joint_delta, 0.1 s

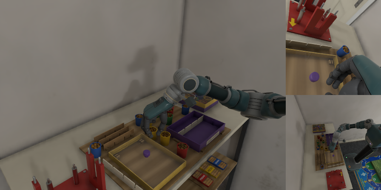R joints 54 32 -51 107 60 -78 2, 539 -10 967, 2 -3 -100, 57 82 -1, 13, tips 15 33 124, 24 60 125, 7 61 125, -10 40 66, -21 39 59. Torso joints 708. Base. Camera 138 457 1412, 64 -64 -43, -70 -71 2

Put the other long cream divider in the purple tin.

R543408465412552494387499t500500500i500500500m500500500r500500500l500500500 B500500500
